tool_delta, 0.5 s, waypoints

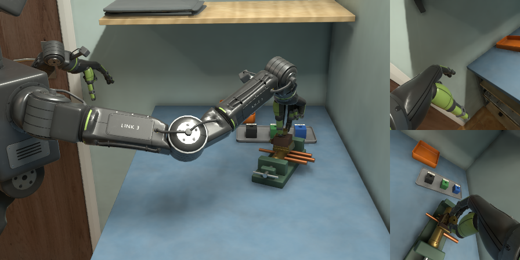R 235 533 1206, 0 100 -1, 45 1 89, 16, tips 16 30 124, 24 60 125, 6 62 125, -10 40 61, -21 40 55. L -342 515 1552, 34 94 8, -35 20 -91, 96, tips 15 12 123, 24 -105 124, 6 -106 125, -10 -40 67, -21 -39 59. Base. Camera 653, -1 40 92, 100 3 0

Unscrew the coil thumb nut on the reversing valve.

R499500494499500472485t499515495i498492497m500491497r500501496l500501497 L500500500t500500500i500500500m500500500r500500500l500500500 B500500500
